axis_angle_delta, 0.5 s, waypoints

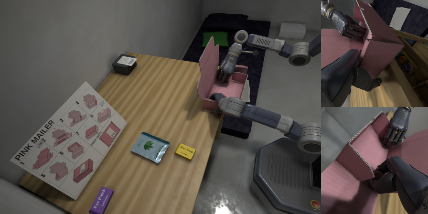R 560 -144 800, 23 2 -97, 4 100 3, 0, tips 20 43 122, 21 55 127, 5 52 124, -12 48 120, -27 47 109. L 571 88 801, 53 -1 -85, 1 100 -1, 28, tips 14 -26 125, 21 -69 126, 4 -69 125, -13 -68 121, -28 -70 109. Base. Camera 474 750 1613, 34 -56 -76, -91 -38 -14

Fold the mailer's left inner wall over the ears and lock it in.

right position: -0.1 -0.6 -1.9; rotation: -0.73 0.61 -0.31 1.7; gripper: 0.0; thumb: 0.1 3.1 -1.8; index: -0.2 -2.5 -1.2; middle: 0.0 -1.0 -0.5; ring: 0.1 -0.3 -0.1; little: 0.0 0.0 0.0
left position: 0.0 -0.1 -2.2; rotation: 0.58 0.81 -0.07 0.4; gripper: 2.9; thumb: 0.0 0.0 0.0; index: 0.1 -0.4 0.1; middle: 0.1 0.2 0.0; ring: 0.0 0.0 0.1; little: 0.0 0.0 0.0
base: 0.0 0.0 0.0
